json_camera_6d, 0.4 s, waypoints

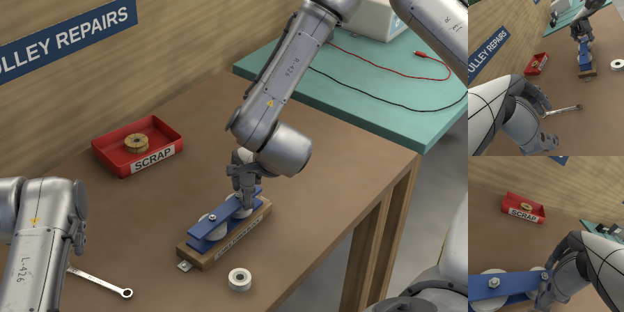R 11 79 1177, -15 77 62, -26 -64 73, 13, tips 16 30 122, 18 71 124, 7 46 80, -11 43 71. L -256 162 899, -1 79 61, -8 61 -79, 43, tips 14 -21 134, 26 -80 135, 7 -81 135, -11 -43 71. Base. Camera 861, 1 -79 -61
{"right": {"position": [0.011, 0.079, 1.177], "rotation": [-0.954, 0.053, -0.294, -0.259, -0.635, 0.727], "gripper": 0.013, "thumb": [0.016, 0.030, 0.122], "index": [0.018, 0.071, 0.124], "middle": [0.007, 0.046, 0.080], "ring": [-0.011, 0.043, 0.071]}, "left": {"position": [-0.256, 0.162, 0.899], "rotation": [0.996, 0.056, -0.062, -0.084, 0.611, -0.787], "gripper": 0.043, "thumb": [0.014, -0.021, 0.134], "index": [0.026, -0.080, 0.135], "middle": [0.007, -0.081, 0.135], "ring": [-0.011, -0.043, 0.071]}, "base": [0.000, 0.000, 0.000]}

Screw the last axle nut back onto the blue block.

{"right": {"position": [0.010, 0.079, 1.176], "rotation": [-0.950, 0.059, -0.305, -0.272, -0.633, 0.724], "gripper": 0.013, "thumb": [0.016, 0.030, 0.122], "index": [0.018, 0.071, 0.124], "middle": [0.007, 0.047, 0.080], "ring": [-0.011, 0.044, 0.070]}, "left": {"position": [-0.257, 0.163, 0.899], "rotation": [0.996, 0.056, -0.062, -0.084, 0.610, -0.788], "gripper": 0.043, "thumb": [0.014, -0.021, 0.134], "index": [0.026, -0.080, 0.135], "middle": [0.007, -0.081, 0.135], "ring": [-0.011, -0.043, 0.071]}, "base": [0.000, 0.000, 0.000]}
